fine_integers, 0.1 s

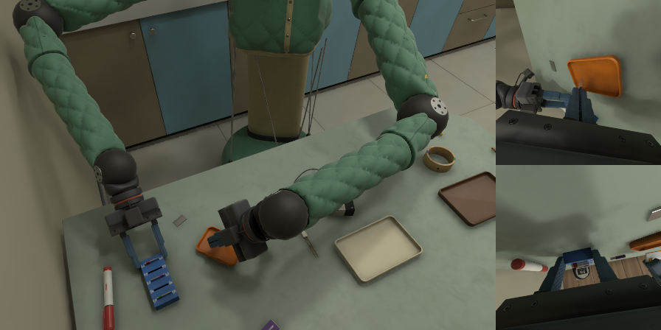R 976 -178 20, 63 47 -62, -59 80 0, 50. L 931 -40 49, -7 -67 -74, 68 51 -53, 2. Camera 1310 98 737, -66 -11 -74, -16 99 -1
97621,-17801,2011,-7060,21443,3429,4964,93134,-4042,4923,10483,25425,-10255,171

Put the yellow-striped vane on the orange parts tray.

97646,-17776,1974,-7069,21440,3409,3951,92505,-3030,3324,10469,25488,-10794,0
